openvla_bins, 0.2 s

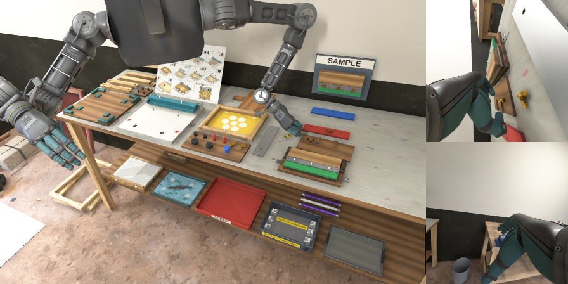R -329 23 733, 59 65 48, 49 18 -85, 96, tips 15 -12 123, 21 106 124, 4 106 125, -13 107 122. L 379 -50 1337, 84 39 38, -8 -60 80, 25, tips 16 -19 107, 16 -74 108, 6 -44 74, -10 -40 66. Base. Camera 869, -9 -78 -62

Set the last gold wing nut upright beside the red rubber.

128 128 128 128 128 128 255 128 128 128 128 128 128 128 128 128 128 128 128 117 125 134 133 160 169 67 128 128 128 128 128 128 128 128 128 128 128 128 128 128 128
